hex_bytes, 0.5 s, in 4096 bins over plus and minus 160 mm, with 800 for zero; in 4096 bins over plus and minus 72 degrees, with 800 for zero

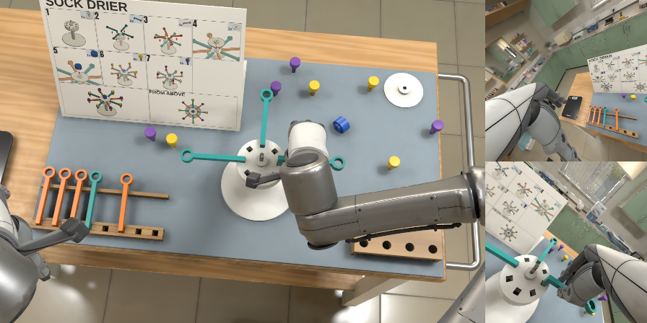R 111 968 371, 5 100 3, 13 -4 99, 5, tips 16 38 134, 25 58 136, 6 60 135, -12 61 131. L -282 682 157, 0 100 0, 64 0 -77, 104, tips 9 10 133, 25 -112 135, 6 -113 135, -11 -113 131. Base. Camera 1165, 0 94 35, 100 -1 0

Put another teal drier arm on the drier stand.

8047FC8677FC801805FFF800800800800800800800800800800800800800800800800800800000800800800800800800800800800800800800800800800
